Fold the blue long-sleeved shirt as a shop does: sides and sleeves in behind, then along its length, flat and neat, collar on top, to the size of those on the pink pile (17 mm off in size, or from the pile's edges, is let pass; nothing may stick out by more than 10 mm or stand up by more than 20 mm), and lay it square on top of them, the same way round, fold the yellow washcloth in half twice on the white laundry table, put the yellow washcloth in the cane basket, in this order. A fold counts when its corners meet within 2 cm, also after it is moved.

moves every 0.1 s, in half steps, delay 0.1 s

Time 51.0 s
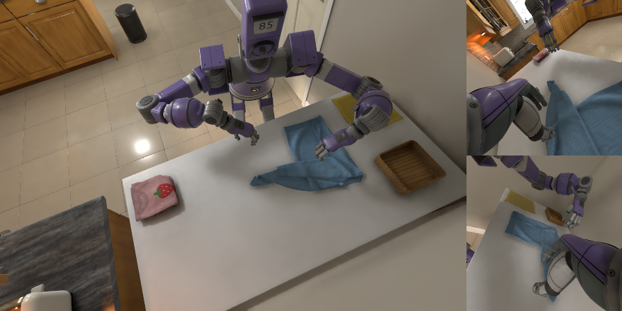C562 R487712384503600500599498486047t515516624i521578626m504578626r488578622e393679408 L570712365497600499596503526046t515484624i521422625m504422625r487422622e622697429

R464500479500506503500 L470500497502504499500
R468500481500506503500 L475498497500504497500
R472500483500506503500 L476500498
R476500485500506503500 L479500499502502499500
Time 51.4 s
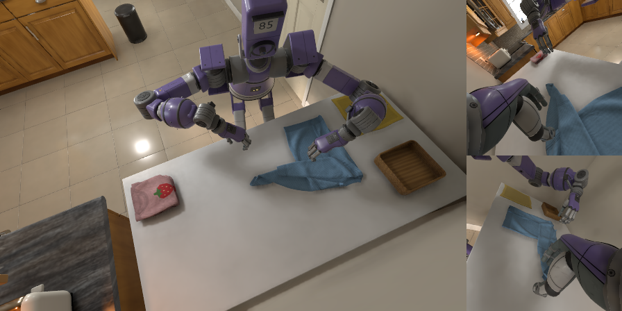C562 R481712380501600500598499481047t515516624i521578626m504578626r488578622e390679413 L564712365499600500597501524046t515484624i521422625m504422625r487422622e619698424

R482500489 L483500498502502499500
R490500493
hold
hold
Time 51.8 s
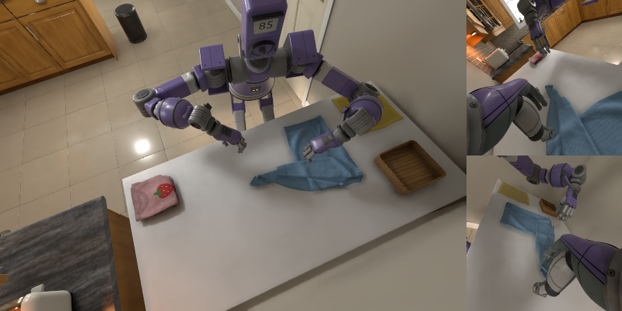C562 R477712378500600500598500480047t515516624i521578626m504578626r488578622e389679414 L562712365500600501597500523046t515484624i521422625m504422625r487422622e618698423

L500500500
Lt500503501i499496501m500504498r500501499
Lt500512501i498487501m501520487r501514494
Lt500521500i496481500m501528471r502533476
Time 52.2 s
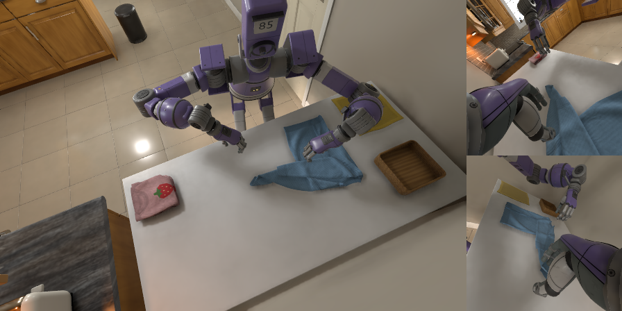C562 R477712378500600500598500480047t515516624i521578626m504578626r488578622e389679414 L562712365499600500597500523049t515488625i520417626m504429622r488425620e618698423

Lt500524498i495478497m502528458r502535457
Li496484497m501514464r503522454
Lt500509498m500505480r501506469
Lm501501492r500501490
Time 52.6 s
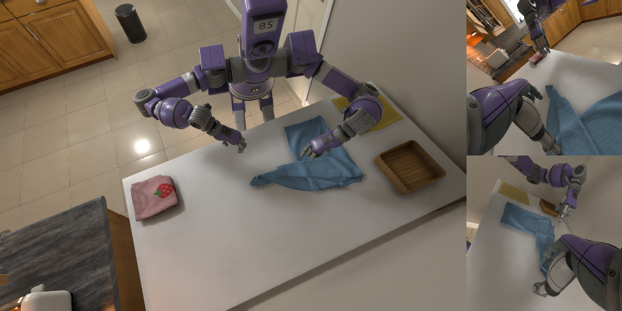C562 R477712378500600500598500480047t515516624i521578626m504578626r488578622e389679414 L562712365499600500597501523071t515511623i515394624m506456578r490460571e618698423

Lm500501497r500500496
Li500501500m501500498r500500498
R502502499 L498502501t500499500
R504504495 L494506502t500498501i500502501
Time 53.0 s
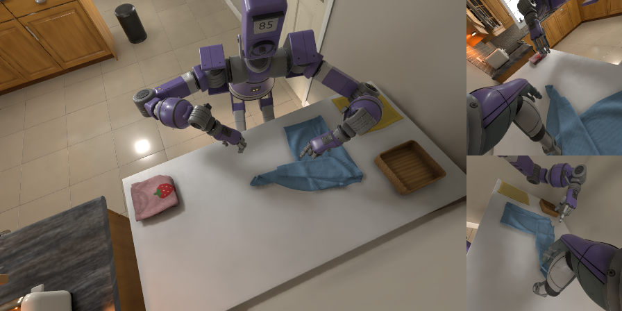C562 R478712378500600500598500480047t515516624i521578626m504578626r488578622e390679414 L561712365499600500597501523071t515512623i515395624m506456575r490460567e618698423

R507508492500498500500 L491510502
R508510491500496500500 L491512502t500498501i500503501
R507510490500496500500 L490512503
R509512488500494500500 L487512502t500497501i500503501
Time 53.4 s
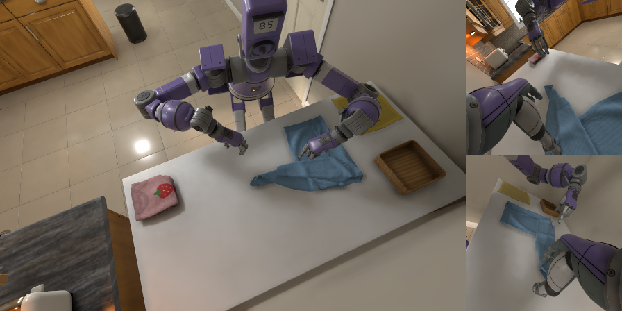C562 R479715376500600500598500482047t515516624i521578626m504578626r488578622e391680412 L559715365499600500597500523067t515509624i515398625m506456575r490460566e618699423

R509514488500494500500 L485514504
R510514487500496500500 L485516504t500497500i500504500
R512514486500494500500 L482518503t500496501i500505501r500500499
R512516486500494500500 L482520503t500486503i500514503m500500497r500500497
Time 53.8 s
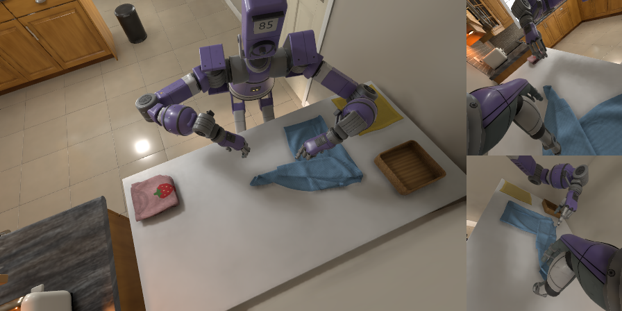C562 R482717373500600500599500486047t515516624i521578626m504578626r488578622e393681408 L556718366499600501597500523061t515506625i515402626m506456575r490460566e617701423

R512518486500494500500 L482520503t500497500i500502500m499500500r500499500
R513518485500492500500 L482520503t500497500i500504500m500500499r500499500
R514516482500492500500 L481520505t500488501i500513500m500500498r500500499
R514518482500494500500 L481520505t500503499i500493498m500500501r500500501
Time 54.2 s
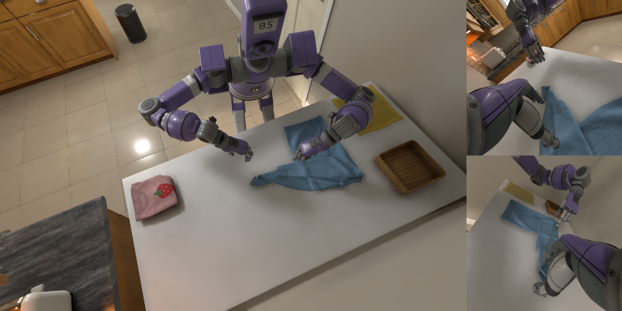C562 R485722369500600501600500492047t515516624i521578626m504578626r488578622e396683404 L551723367500600501597500523042t515495627i515418629m506456572r490459565e616704423

R515518483500492500500 L481520505t500503498i500494497
R515518483500492500500 L481522505499502498500t500504498i500491497
R514518482500494500500e512502483 L481522505t500495499
R514520482498492501500 L481522505t500497500i500505499e497508500
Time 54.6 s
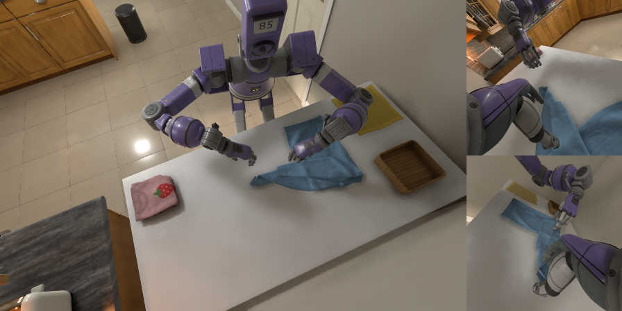C562 R488726365500600501600500498047t515516624i521578626m504578626r488578622e400685399 L547728368500600500598500522048t515496625i516410626m506456574r490459566e615706422

R514516482497492500500 L481520505t500496500i500502500e498504501
R515518483499494498500 L481520505t500496500i500503500
R513520485500494500500 L481522505i500503500
R513518485500492500500 L481520505t500497500
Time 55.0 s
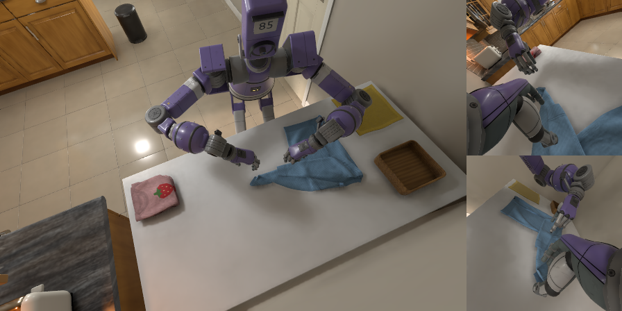C562 R491729362500600500600500503047t515516624i521578626m504578626r488578622e404686396 L543732369500600500598500522043t515493625i516414626m506456574r490459566e614708422

R513516485500494500500 L482518503t500497500i500503500
R512516486500494500500 L482518503t500497500i500503500
R512516486500494500500 L484518505t500497500i500504500
R512514486500494500500 L485518504t500497500
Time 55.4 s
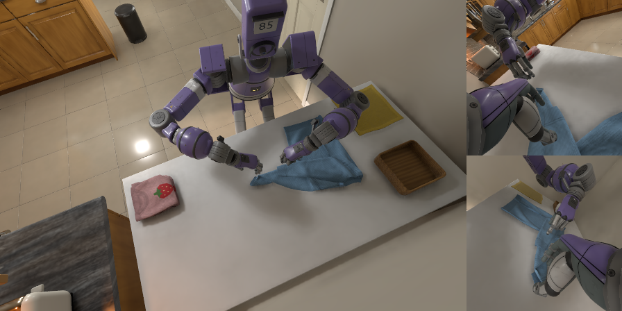C562 R494733358500600501600500508047t515516624i521578626m504578626r488578622e407689392 L539736370500600500598500522037t515489625i516419626m506456574r490459566e612710422

R510512487500494500500 L487516502t500497500i500504500
R509512488 L487514502t500497500i499505500
R507510490500496500500 L487512502t500497500i499505500
R507508492 L490510503t500496500i500504500
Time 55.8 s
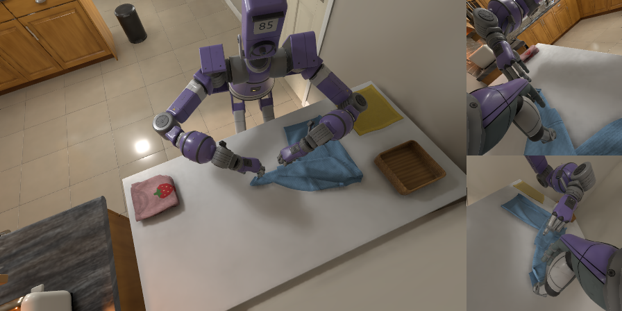C562 R496736356500600501599500512047t515516624i521578626m504578626r488578622e411690390 L537739370500600500598500522031t515486625i515423626m506456574r490459566e611712421

R507508492500496500500 L492510503t500496500
R505506494 L494508502t500496500
R502504496 Lt500494499i500508498m500500499r500500499
Lt501488498i501514497m500500497r500500497
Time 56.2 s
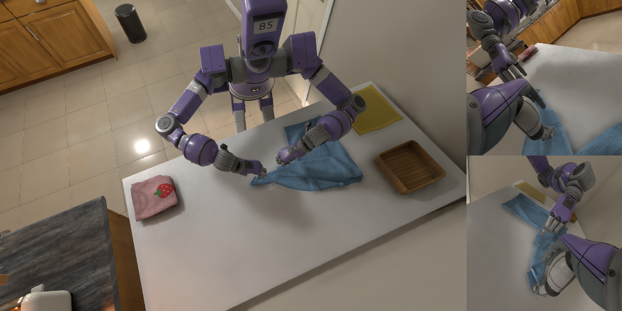C562 R497737355500600501599500514047t515516624i521578626m504578626r488578622e412691389 L535741371500600500598500522025t515481624i515427625m506456574r490459566e610713421

Lt500499500i500499500m501500500r500501500
Lm500500501
hold
Rt500497501i500504501m500495498r500499499
